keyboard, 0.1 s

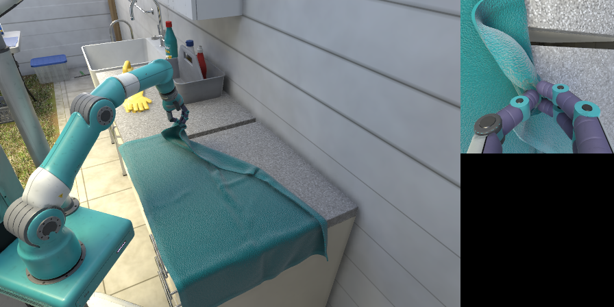R -184 583 1019, 17 94 29, 80 -31 51, 0, tips 0 -5 123, 10 6 124, -10 6 123. Camera 1578, 0 58 81, 100 0 0

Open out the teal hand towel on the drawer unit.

> d10 r3 w15 i3 q4 l4
